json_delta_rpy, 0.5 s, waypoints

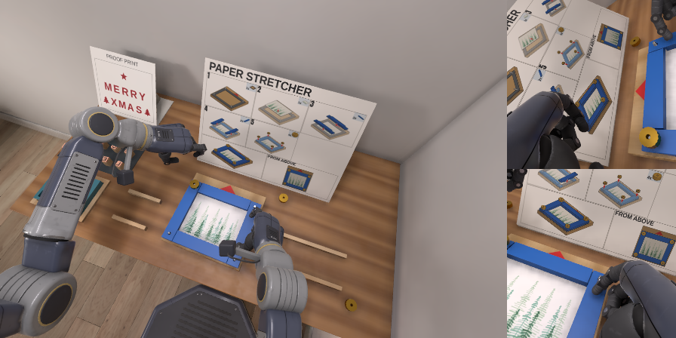R 406 -59 846, 0 43 -90, 100 -2 -1, 46, tips 17 6 124, 15 90 124, 6 43 74, -10 40 66, -22 39 59. L 521 153 899, 16 -2 -99, -57 82 -11, 24, tips 16 -20 106, 16 -74 108, 7 -44 74, -10 -40 66, -21 -39 59. Base. Camera 261 -104 1470, 45 12 -88, 33 -94 4

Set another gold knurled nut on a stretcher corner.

{"right": {"position": {"x": -2.2, "y": 0.2, "z": -8.6}, "rotation": {"roll": -0.3, "pitch": 0.7, "yaw": 0.0}, "grip": 0.31, "thumb": {"thumb_x": -1.2, "thumb_y": 6.1, "thumb_z": 0.5}, "index": {"index_x": -1.0, "index_y": -3.1, "index_z": 0.2}, "middle": {"middle_x": 0.0, "middle_y": 0.0, "middle_z": 0.1}, "ring": {"ring_x": 0.0, "ring_y": 0.0, "ring_z": 0.1}, "little": {"little_x": 0.0, "little_y": -0.2, "little_z": 0.4}}, "left": {"position": {"x": 56.7, "y": 42.7, "z": 7.8}, "rotation": {"roll": -2.7, "pitch": -3.2, "yaw": 17.4}, "thumb": {"thumb_x": -0.1, "thumb_y": 0.1, "thumb_z": 0.0}, "index": {"index_x": -0.4, "index_y": 0.0, "index_z": -0.1}, "middle": {"middle_x": 0.0, "middle_y": -0.1, "middle_z": -0.1}, "ring": {"ring_x": -0.2, "ring_y": -0.1, "ring_z": -0.4}, "little": {"little_x": 0.3, "little_y": 0.0, "little_z": 0.0}}}
